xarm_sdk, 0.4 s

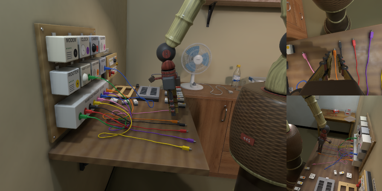R 392 -262 63, -22 3 -98, 57 81 -10, 18. Base. Camera 859 451 405, -38 -87 -31, -92 38 4
arm.set_servo_cartesian([391.5, -262.1, 62.9, -174.1, -11.3, 143.6])
arm.set_gripper_position(114)
base.move(0.0, 0.0, 0.0)

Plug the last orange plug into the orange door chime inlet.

arm.set_servo_cartesian([390.1, -261.2, 57.6, -174.0, -11.4, 143.6])
base.move(0.1, -0.1, 0.0)
